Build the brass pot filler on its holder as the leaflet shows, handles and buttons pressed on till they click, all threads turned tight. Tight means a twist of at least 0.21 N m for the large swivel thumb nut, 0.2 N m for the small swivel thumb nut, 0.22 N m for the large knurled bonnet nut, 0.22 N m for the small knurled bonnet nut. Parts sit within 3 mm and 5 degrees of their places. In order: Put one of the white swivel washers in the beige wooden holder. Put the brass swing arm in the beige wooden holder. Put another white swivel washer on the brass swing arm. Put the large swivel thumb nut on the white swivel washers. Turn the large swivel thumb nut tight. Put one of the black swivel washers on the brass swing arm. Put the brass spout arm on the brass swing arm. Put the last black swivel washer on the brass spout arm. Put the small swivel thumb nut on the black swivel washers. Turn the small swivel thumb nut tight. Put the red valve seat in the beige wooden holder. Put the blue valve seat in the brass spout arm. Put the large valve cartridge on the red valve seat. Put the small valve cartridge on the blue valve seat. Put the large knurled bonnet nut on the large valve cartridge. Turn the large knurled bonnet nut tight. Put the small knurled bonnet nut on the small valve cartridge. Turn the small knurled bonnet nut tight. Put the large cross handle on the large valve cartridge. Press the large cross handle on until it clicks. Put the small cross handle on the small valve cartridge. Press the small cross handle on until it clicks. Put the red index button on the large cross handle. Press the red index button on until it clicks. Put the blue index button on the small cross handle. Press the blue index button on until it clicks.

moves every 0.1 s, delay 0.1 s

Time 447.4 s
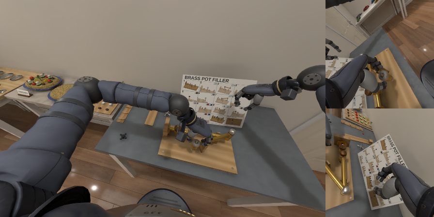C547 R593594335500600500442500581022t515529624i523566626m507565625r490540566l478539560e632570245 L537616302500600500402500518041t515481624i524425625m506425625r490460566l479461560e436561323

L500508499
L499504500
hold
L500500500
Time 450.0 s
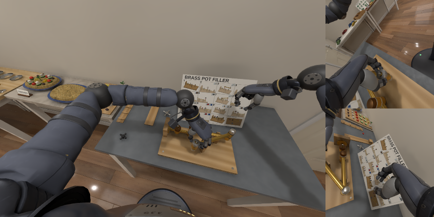C547 R593593335500600500442500581022t515529624i523566626m507565625r490540566l478539560e632570245 L537619302500600500425500566026t520474624i523431625m505434624r490458557l478459551e443568322

L500500499500518500500t494471490m501511496r499499499
L499500498500511500500
hold
Lt493471489r500499500
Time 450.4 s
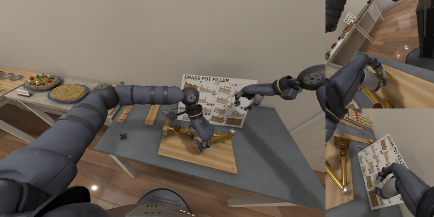C548 R593594335500600500442500581022t515529624i523566626m507565625r490540566l478539560e632570245 L537618302500600499440500580026t520474624i523431625m505434625r489458556l478458551e447568322

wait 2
Lt495481494i499510497m500507497
Lt499495499i500502499m500502499
Lt501501500i500499500m500499500
Lt501502500i500498500m500498500
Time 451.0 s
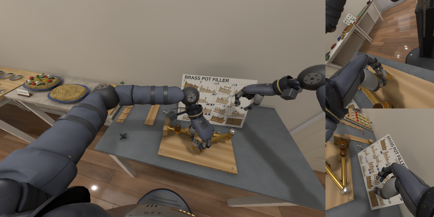C547 R593593335500600500442500581022t515529624i523566626m507565625r490540566l478539560e632570245 L537618302500600499440500580028t519475624i523430625m505434625r490457556l478458551e447568322

Lt500503500i500496500m500497500
Lt499505500i500495500m500495500r500501501l500500501
Lt497505500i500498500m501494500r500502503l500501504
Lt497503500r500503504l500501503
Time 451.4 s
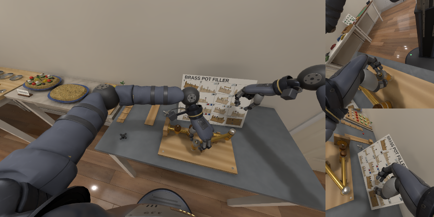C547 R593593335500600500442500581022t515529624i523566626m507565625r490540566l478539560e632570245 L537618302500600500440500580037t519479624i523426625m505429625r490458557l478458551e447568322

L500500501501494500500r500501506l501502505
L499500501501475500500t498499500i501500500l500500503
L499500500500459500500t499494500i501504500m500505500r500500506l501501505
L498499500500457499500i500509500m500510500
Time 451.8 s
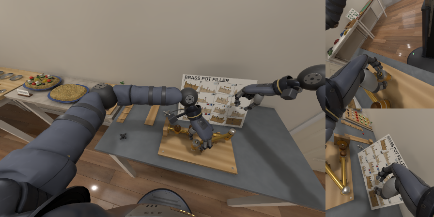C547 R593593335500600500442500581022t515529624i523566626m507565625r490540566l478539560e632570245 L537619302499600501422499563040t516481624i524426625m506426625r490459563l478460557e440566323

L498499499500461499500i500504500m500506500
L500499499499472500500t499496500i500499500m500501500
L500499501499487500500t499500500i500501500m500501500
L500500501t501488497i499507499m500507498r500500498l500500499
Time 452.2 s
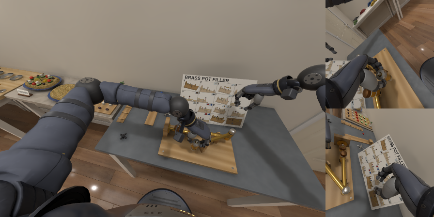C547 R593593335500600500442500581022t515529624i523566626m507565625r490540566l478539560e632570246 L537618302500600500402500519031t515476625i524430625m506430625r490460566l479461559e436562323

Lt503476493i498513497m500512496r500500497l500500497
Lt504469489i498516496m500515494l501500497
Li498516495r500500497
L500500500500505500500t503470489i498517495m499515494r500500497l501499498e500509499
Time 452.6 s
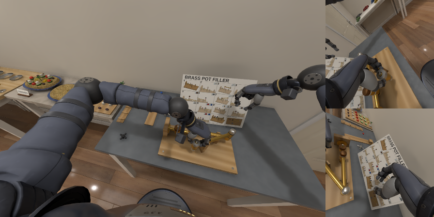C547 R593593335500600500442500581022t515529624i523566626m507565625r490540566l478539560e633570245 L537618302500600500402500518027t515474624i524432625m506433625r490460563l479461557e436562323

L500500500500513500500l501499498e501511499
L500500500500518500500r500500497l500500498
L500500499500520500500t502474491i498515496m500512496l500500498
L500500499500520500500t500472490i498516495r500499497l500500498
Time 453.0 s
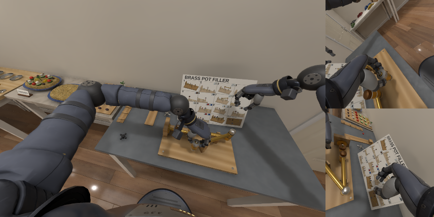C547 R593594335500600500442500581022t515529624i523566626m507565625r490540566l478539560e632570245 L537619302500600500407500537026t518474624i524431625m505434625r490460560l479460554e437566322

L500500499500520500500t498471489i498517495m501512495r500499497l500499498
L499500498500521500500t496472490l500499498
L499500498501521500500i498516495m501511495r500499498
L499500499501520500500t495473491m501511496l500499499
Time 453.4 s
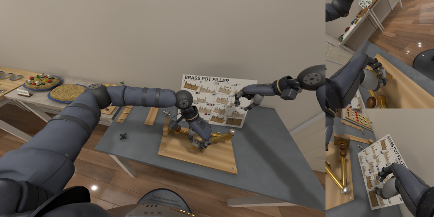C548 R593594335500600500442500581022t515529624i523566626m507565625r490540566l478539560e632570245 L537619302500600500422501563026t520474624i524431625m505435625r490459557l478459552e442569322

L499500499500520501500
L499500499500516501500t493474491m501510496r500498499
L499500499500508500500
Lt492475491i498515496m501509496
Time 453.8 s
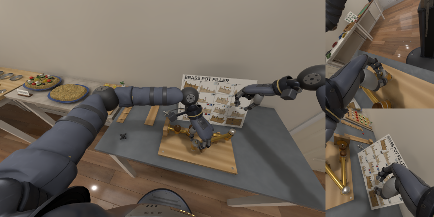C547 R593594335500600500442500581022t515529624i523566626m507565625r490540566l478539560e632570245 L537619302500600500439500580026t520474624i524431625m505435625r490458556l478458551e447570322

hold
Lt491475491
hold
Lt494476492i499515496
Lt495488497i500507499m501504499
Lt501500500i500499500m500500501
Lt500502500i500498500m500498500
L498500499t500503500i499497500m500497500
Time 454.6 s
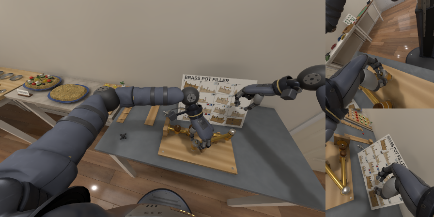C547 R593594335500600500442500581022t515529624i523566626m507565625r490540566l478539560e632570245 L538619302500600500440500580028t521475624i524430626m505434626r490457556l478458551e447570322

Lt499503500i500496500m500496499
Lt498505500m500494500r500502502l500501502
Lt497504500m501494500r500501504l501502503
Lt496502500m501496500r500502507l501502506
